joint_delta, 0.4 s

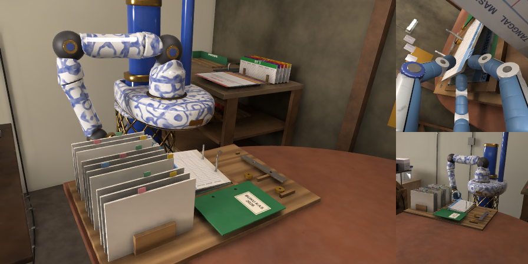R joints 96 81 6 116 51 73 -12, 268 -131 59, 80 60 -2, 2 -6 -100, 22, tips 0 -18 147, 15 9 147, -19 10 147. Torso joints 549. Base. Camera 1071 -517 524, -77 51 -39, 53 84 6

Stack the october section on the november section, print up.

R524378479564477533509498t500500500i500500499m502499500 B500500500
